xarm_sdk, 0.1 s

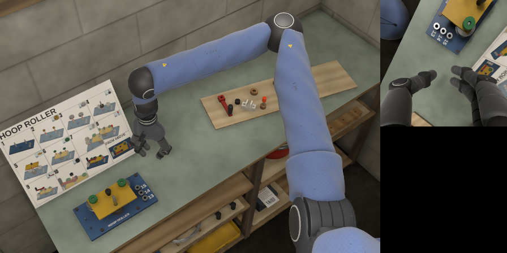R 506 -672 124, 0 0 -100, 90 -44 0, 31, tips 0 -27 177, 15 26 178, -15 26 178. Base. Camera 376 228 1407, 0 -62 -79, -100 2 -2
arm.set_servo_cartesian([506.1, -671.7, 123.6, 179.7, 0.1, 64.0])
arm.set_gripper_position(173)
arm.move_thumb(0.0, -27.4, 176.7)
arm.move_index(15.2, 26.0, 178.2)
arm.move_middle(-15.2, 26.1, 178.4)
base.move(0.0, 0.0, 0.0)

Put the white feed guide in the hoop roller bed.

arm.set_servo_cartesian([486.3, -687.4, 123.6, 179.8, 0.1, 64.6])
arm.set_gripper_position(171)
arm.move_thumb(0.0, -28.1, 176.6)
arm.move_index(15.2, 25.6, 178.1)
arm.move_middle(-15.2, 25.8, 178.3)
base.move(-0.1, 0.0, 0.0)
